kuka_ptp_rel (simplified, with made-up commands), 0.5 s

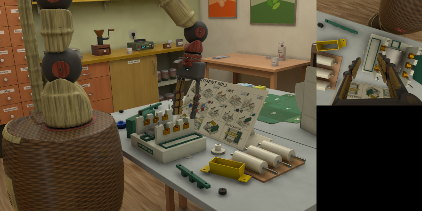R joints 17 1 35 106 -5 49 -37, 415 -138 884, -20 -1 -98, -39 92 7, 55. Torso joints 147. Base. Camera -219 -1152 1254, 44 85 -28, 88 -47 -6

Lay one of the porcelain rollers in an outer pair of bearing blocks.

PTP_REL {A1 5.52, A2 7.35, A3 -1.85, A4 -8.36, A5 0.27, A6 -0.54, A7 -26.11}
